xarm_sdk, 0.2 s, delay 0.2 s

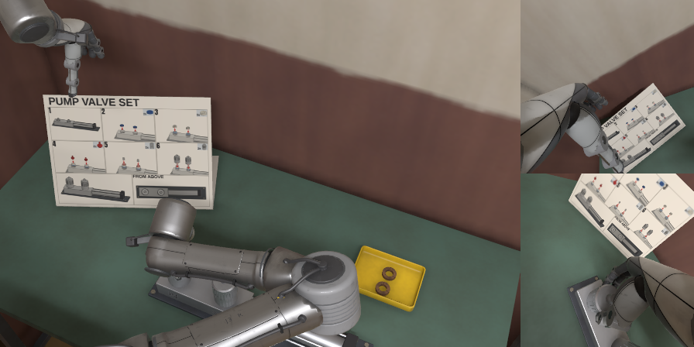R 493 -234 111, -28 -7 -96, 92 28 -29, 48, tips 13 19 134, 26 82 135, 6 84 135, -11 46 60. L 695 -44 480, 0 0 -100, -100 0 0, 104, tips 9 10 133, 25 -112 135, 6 -113 135, -11 -113 131. Camera -149 -529 1227, 64 10 -76, 14 -99 -1
right.set_servo_cartesian([493.0, -234.0, 111.1, -163.3, -0.9, 106.7])
right.set_gripper_position(391)
right.move_thumb(13.4, 19.1, 133.8)
right.move_index(26.3, 82.2, 135.2)
right.move_middle(6.1, 83.7, 135.1)
right.move_ring(-10.7, 46.3, 60.0)
left.set_servo_cartesian([694.6, -44.3, 480.4, 179.9, 0.1, -90.0])
left.set_gripper_position(850)
left.move_thumb(8.8, 9.9, 133.1)
left.move_index(24.9, -112.5, 134.8)
left.move_middle(6.5, -112.6, 135.3)
left.move_ring(-11.4, -113.3, 131.3)

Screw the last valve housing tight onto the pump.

right.set_servo_cartesian([494.4, -235.7, 112.1, -162.9, 0.0, 71.5])
right.set_gripper_position(270)
right.move_thumb(17.5, 63.4, 118.6)
right.move_index(23.8, 59.2, 129.4)
right.move_middle(5.6, 60.2, 127.8)
right.move_ring(-10.7, 45.5, 60.6)
left.set_servo_cartesian([695.2, -44.5, 480.0, 179.9, 0.1, -90.0])
